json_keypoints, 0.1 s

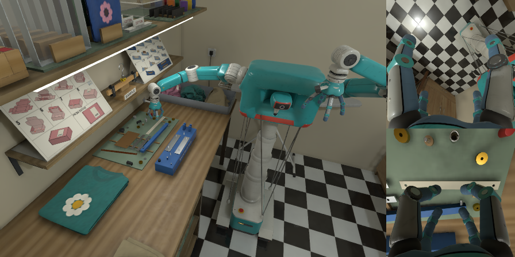R 93 -771 906, -1 -2 -100, -61 80 -1, 45, tips 0 -29 123, 30 0 123, 0 29 123, -30 0 123. L 399 132 1324, 1 0 -100, 0 -100 0, 126, tips 0 73 123, 73 0 123, 0 -73 123, -73 0 123. Base. Camera 1311 -158 1773, -78 -22 -58, -29 96 4
{"right": {"points": [94.5, -768.6, 1026.1, 112.8, -796.5, 906.2, 73.3, -744.6, 905.9], "thumb": [0.0, -29.3, 123.5], "index": [29.8, 0.0, 123.4], "middle": [0.0, 29.4, 123.2], "ring": [-29.9, 0.0, 123.1]}, "left": {"points": [397.8, 131.4, 1443.8, 398.7, 58.7, 1323.6, 398.6, 204.8, 1324.0], "thumb": [0.0, 72.7, 123.1], "index": [72.8, 0.0, 123.1], "middle": [0.0, -72.8, 123.1], "ring": [-72.8, 0.0, 123.1]}, "base": [0.0, 0.0, 0.000]}

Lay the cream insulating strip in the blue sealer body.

{"right": {"points": [93.6, -768.7, 1016.0, 112.6, -795.8, 896.1, 73.0, -743.8, 895.8], "thumb": [0.0, -29.2, 123.7], "index": [28.9, 0.0, 123.4], "middle": [0.0, 29.2, 123.5], "ring": [-29.4, 0.0, 123.3]}, "left": {"points": [397.8, 131.4, 1444.0, 398.7, 58.7, 1323.8, 398.6, 204.8, 1324.2]}, "base": [0.0, 0.0, 0.001]}
